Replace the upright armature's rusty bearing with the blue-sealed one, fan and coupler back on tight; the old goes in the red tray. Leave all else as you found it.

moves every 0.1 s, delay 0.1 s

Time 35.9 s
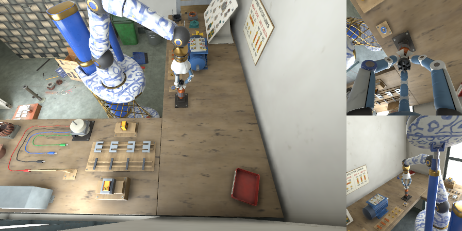C559 R501661396500600500549500413037t500473647i523513647m477513647e428571418

R499500500499555500500
R500500500499555500500
R500500500500554500500
R500500500500553500500
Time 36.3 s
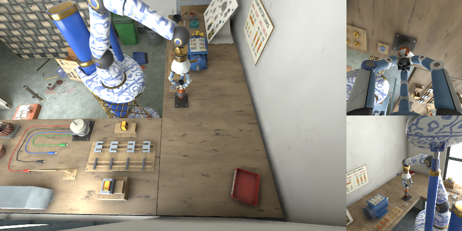C559 R501661396500600500478500402037t500473647i523513647m477513647e428571420

R500500500499554500500
R500500500499553500500
R499500500500547500500
R499500500500537500500
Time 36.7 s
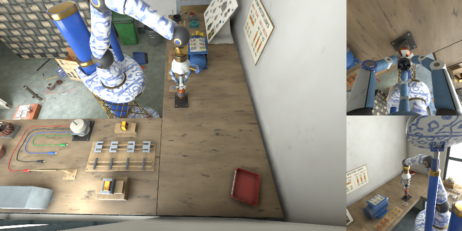C559 R501661396500600500410500457037t500473647i523513647m477513647e429571423

R500499500499522500500
hold
hold
hold
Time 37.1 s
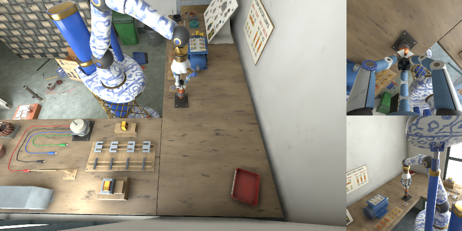C559 R501661396500600500402500482037t500473647i523513647m477513647e430571424

hold
hold
R500501500
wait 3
Rt500506500i495497500m505497500
R500500500500499500500
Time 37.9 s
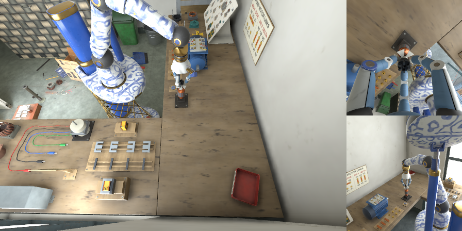C559 R501661396500600500402500482037t500473647i523513647m477513647e430571424

R500500500500497500500t500506500i495497500m505497500
R500500499500493500500t500506500i495497500m506497500
R499499499501482500500t500501499i497498499m501500499
R499500500501469500500t500507497i493495496m509496496
